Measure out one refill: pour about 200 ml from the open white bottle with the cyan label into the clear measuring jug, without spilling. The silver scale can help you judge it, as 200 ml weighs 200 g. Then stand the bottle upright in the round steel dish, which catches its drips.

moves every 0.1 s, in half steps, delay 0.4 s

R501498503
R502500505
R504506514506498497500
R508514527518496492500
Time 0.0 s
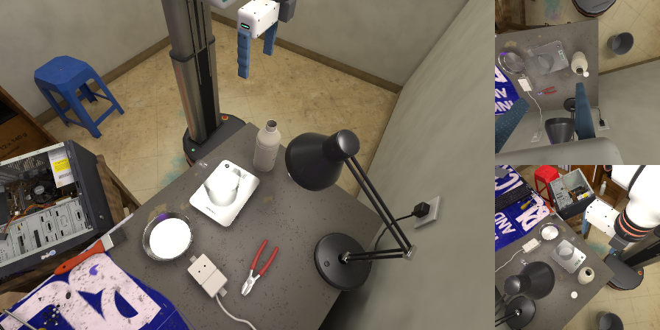C557 R514580381500600500554500584096e458519416

R512522544529496489500
R518524558539496483500
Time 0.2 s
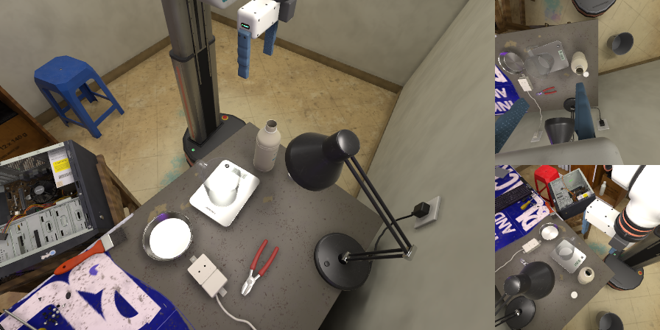C557 R514580381500600500554500584096e458519416

R524520573549494474500
R529512583559496469500
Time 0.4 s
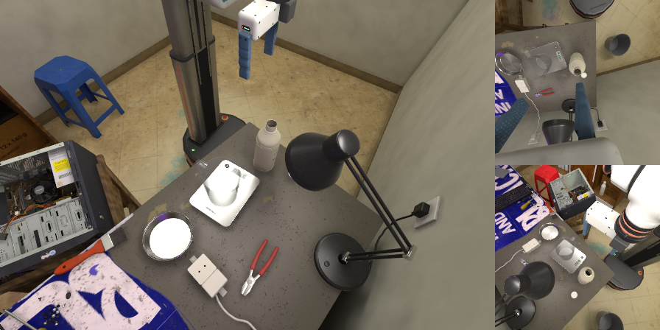C557 R515581383502600504553495585096e457519415

R534500587567500462500
R535482581574504457500
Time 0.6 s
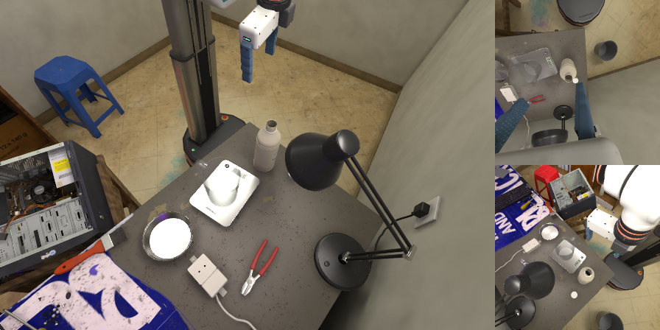C557 R517584388507598517551482584096e457521413

R535462570580510451500
R533444548584518448500
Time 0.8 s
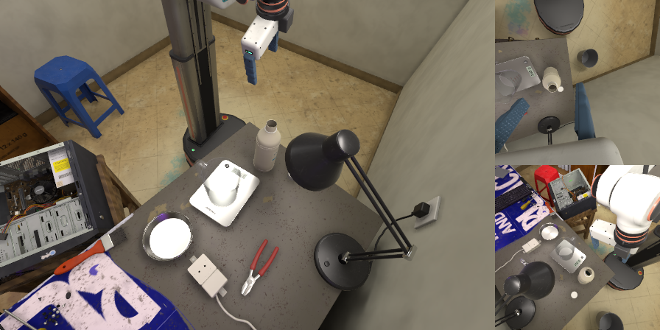C557 R520586396517592536546460580096e454524411

R527434517586528447500
R520434484588540448500
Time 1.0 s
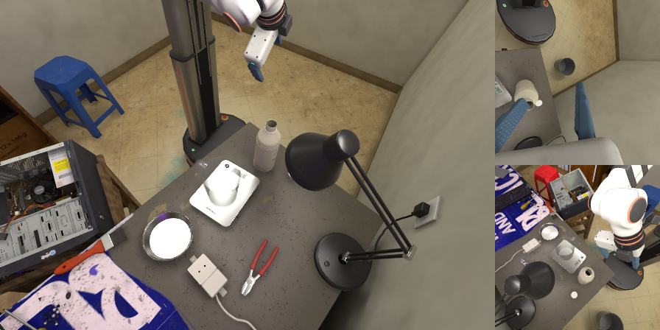C557 R524586406529576558538435565096e451529407

R509444450589548451500
R495464419590556458500
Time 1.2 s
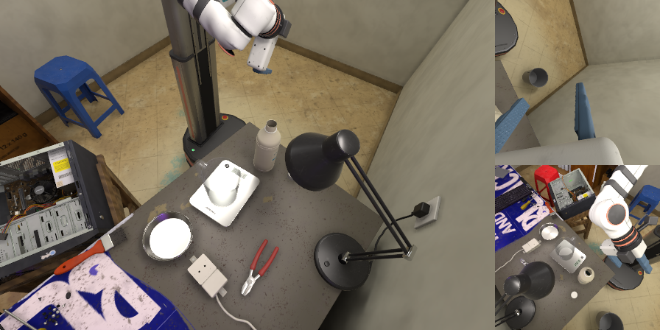C557 R528581412544547576526412540096e448535404

R481492398589562467500
R470524389587564475500
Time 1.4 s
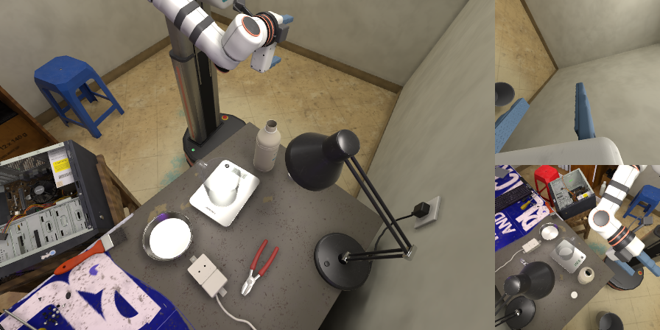C557 R531573413559511580509401507096e444542401

R460560391586564486500
R451590404585562495500e448578528
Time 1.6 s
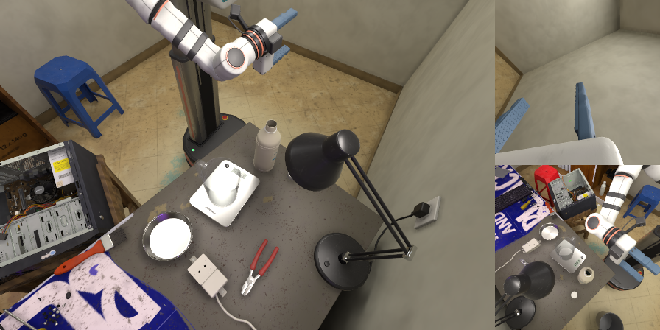C557 R531568406572474565489404473096e438551399

R445612426581556502500e452570533
R447624452577548506500e459560537
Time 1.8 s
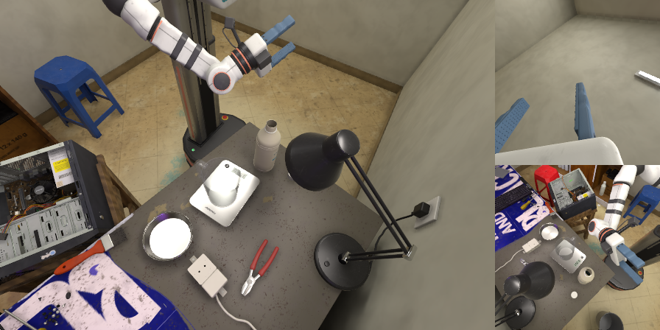C557 R528568394579448534470420448096e432560400

R451628477572540510500e463552537
R455624498567534512500e468542537
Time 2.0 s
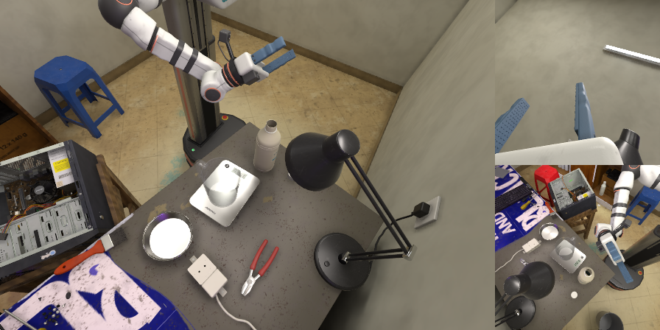C557 R523576382580439496452441435096e427568402

R463612516559526512500e474532534
R471596527552518513500e481524526
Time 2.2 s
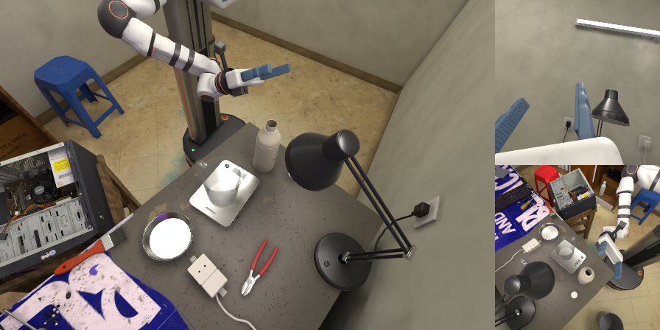C557 R516589375576446463439461431096e422576405

R478576531543512510500e486516522
R483558530533510507500e489512517
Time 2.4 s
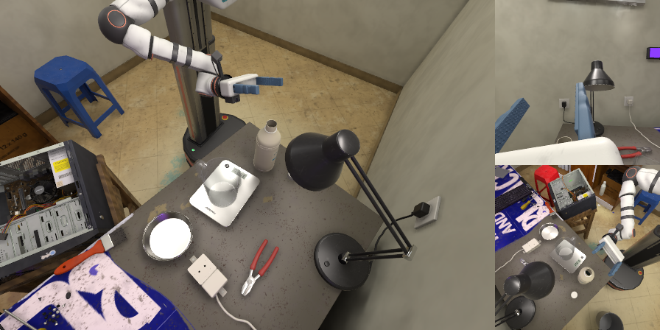C557 R510603373570462440430477433096e417583410

R491540525523506504500e493508512
R498520515514502503500e499500502
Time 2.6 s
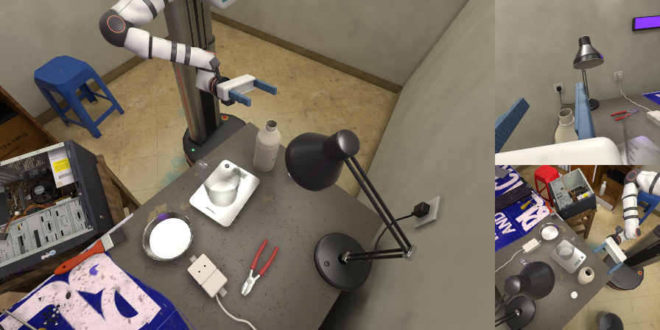C557 R506615375565479427424489435096e414588414

R502508505e501496498
Re502496497
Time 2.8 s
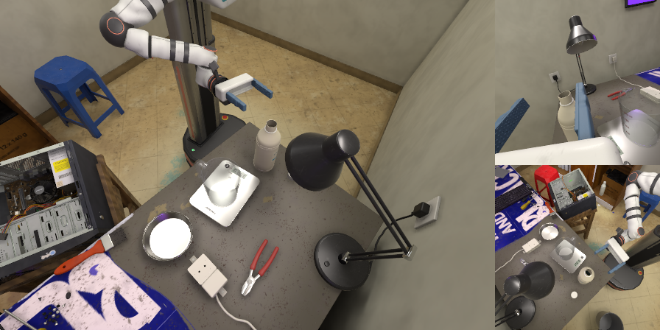C557 R504622379562492422422496438096e412590418

hold
hold
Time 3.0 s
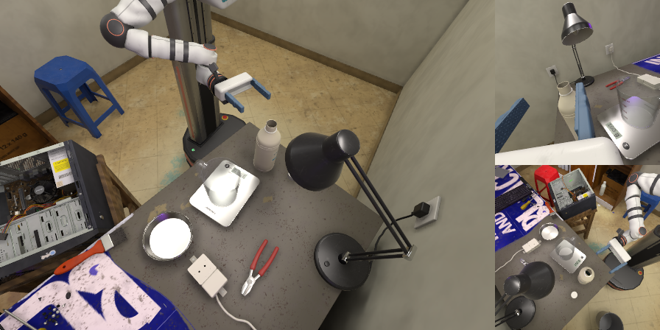C557 R503626381561499421421500439096e411592419

hold
hold
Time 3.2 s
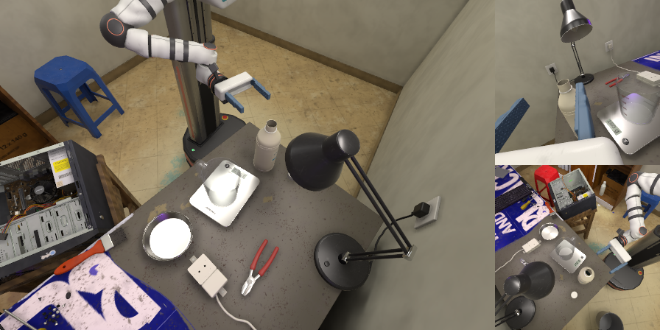C557 R503627381561500421421500439096e411591419

hold
R503500502
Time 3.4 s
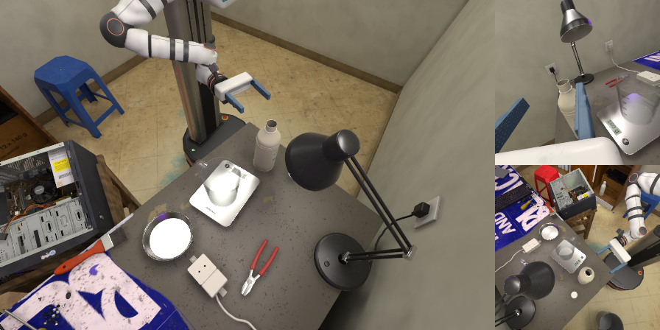C557 R503626381561500421421500439096e411591419

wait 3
R503506504e500508500
R503518504e500520500
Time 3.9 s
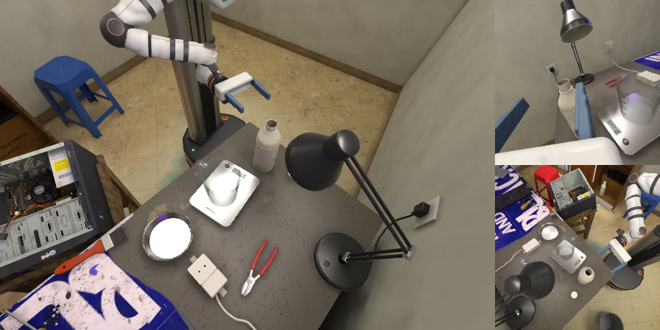C557 R503626381561500421421500439096e411591419

R502532501e501532498
R502544501e499546506
R502552501e494562519
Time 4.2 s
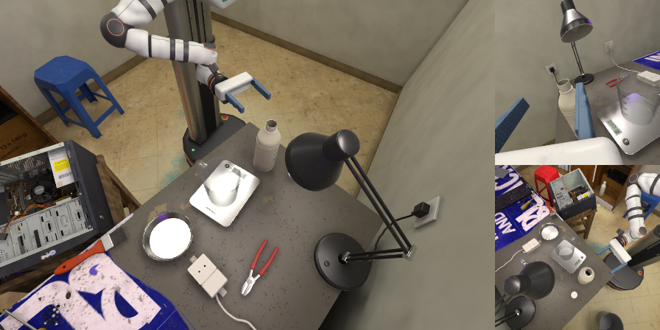C557 R503626381561500421421500439096e411592420

R502546501e495552513
R502538501e501536498
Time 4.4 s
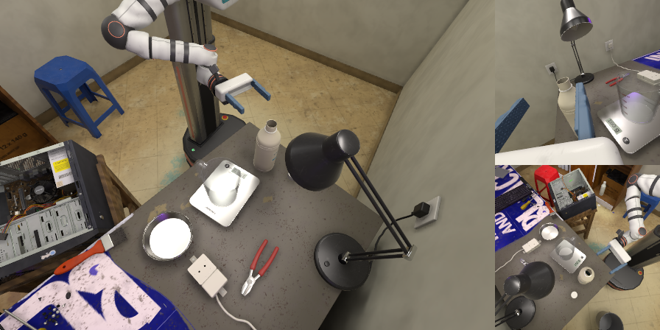C557 R503628382561500421421500439096e411594420

R503536502e500534496
R503538502e500538500
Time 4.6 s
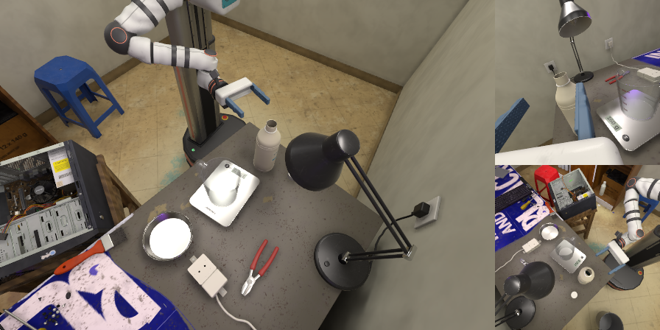C557 R503633382561500421421500439096e411599421

R501536503e500534496
R501536503e500534496
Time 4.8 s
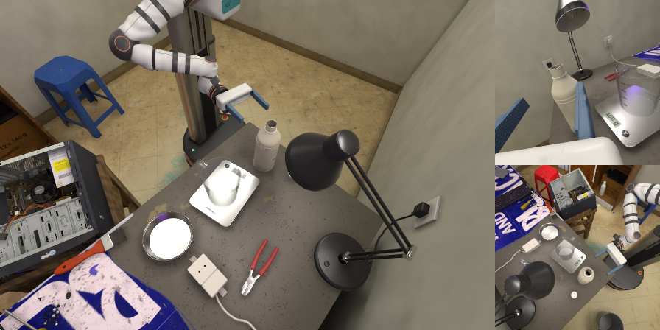C557 R503639381561500421421500439096e410606423

R502538501e501536498
R502536501e502536497
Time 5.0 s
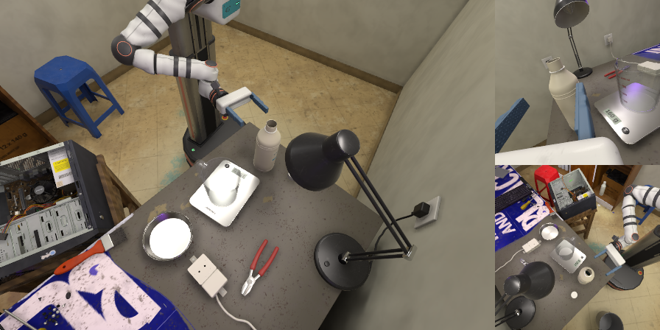C557 R503643381561500421421500439096e410610423

R502538501e501538498
R502538501e502536497
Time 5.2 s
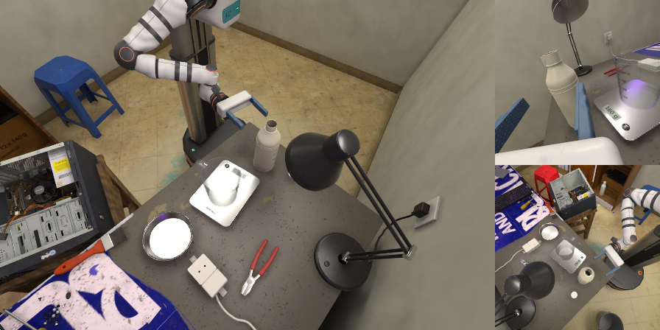C557 R503647381561500421421500439096e410614423

R502534501e502532492
R502528501e506520481
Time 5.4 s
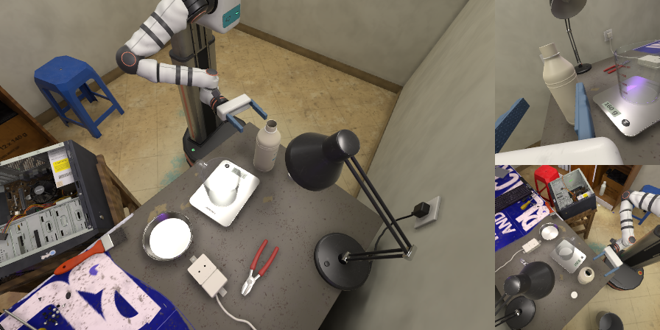C557 R503651381561500421421500439096e410618423

R502516501e508508477
Re505500487
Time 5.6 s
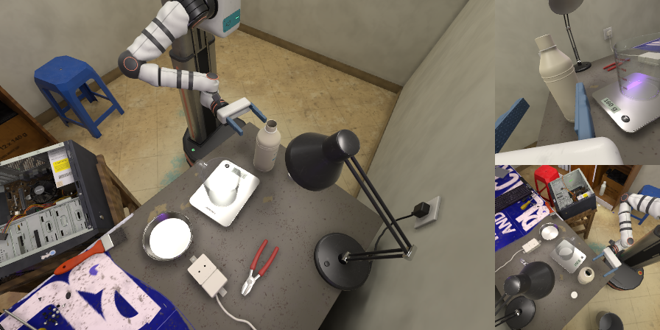C557 R503655381561500421421500439096e410622423

hold
R501500503
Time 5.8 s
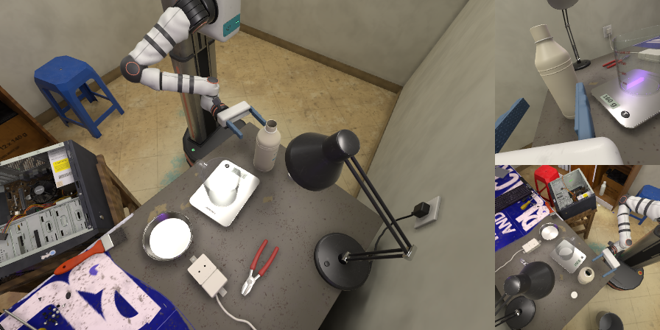C557 R503659381561500421421500439096e410626422

hold
hold
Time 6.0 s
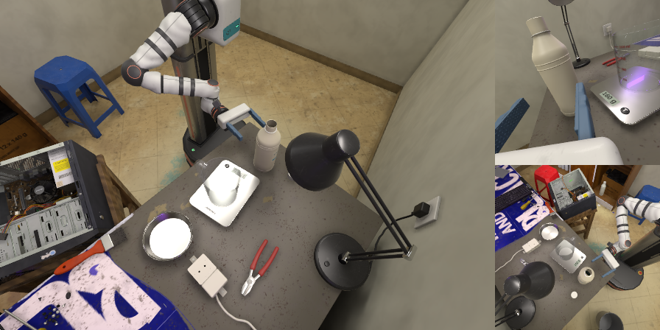C557 R503661381561500421421500439096e411627420

R510506490
R520512477
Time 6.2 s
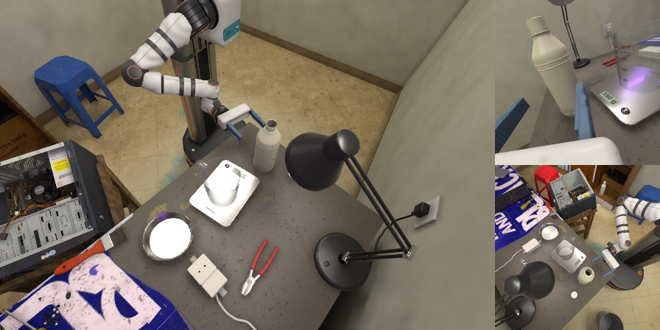C557 R503661381561500421421500439096e411626419

R533516461
R543516448
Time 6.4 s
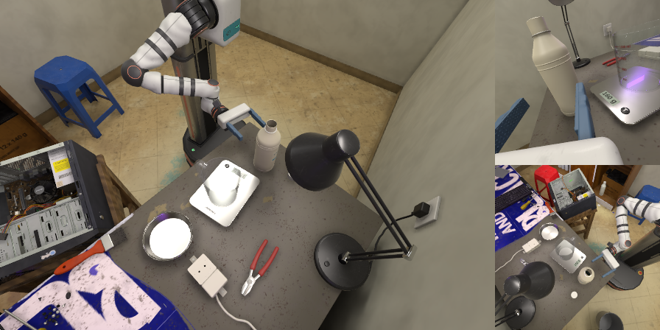C557 R503661382561500421421500439096e411626420

R543510448
R539506455
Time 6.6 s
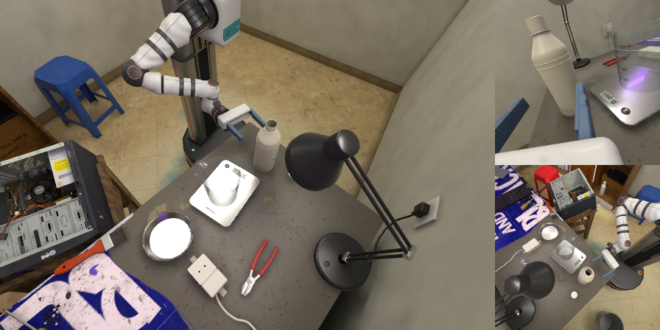C557 R504662380561500421421500439096e411628420

R535504467
R531502476
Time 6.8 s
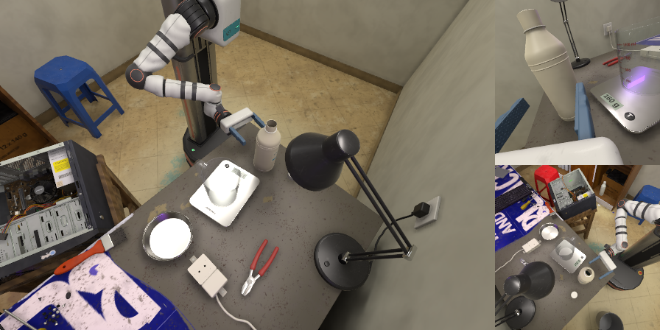C557 R507663376561500420420500439096e412634423

R528500483
R521500487
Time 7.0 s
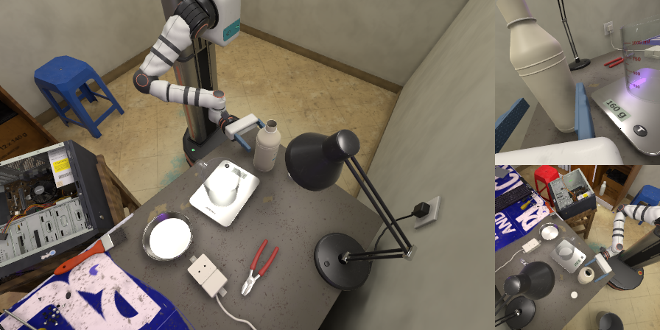C557 R512665370560500420420500440096e416639425

R511500492
hold
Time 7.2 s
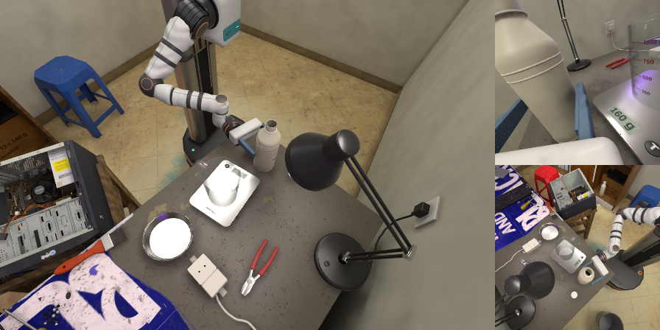C557 R515665366560500420420500440096e419643425

R501500503
R501500503500500500460
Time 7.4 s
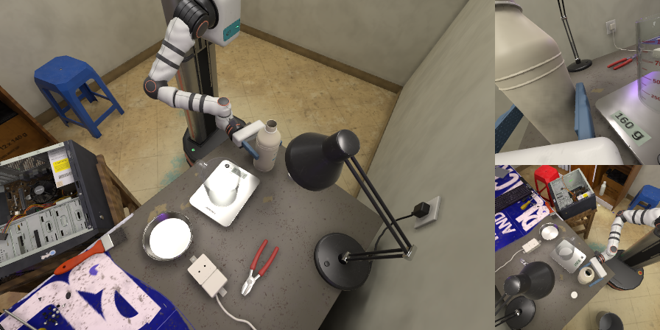C557 R518665364561500420420500439096e422646426

R501500503500500500460
R502500501500500500460
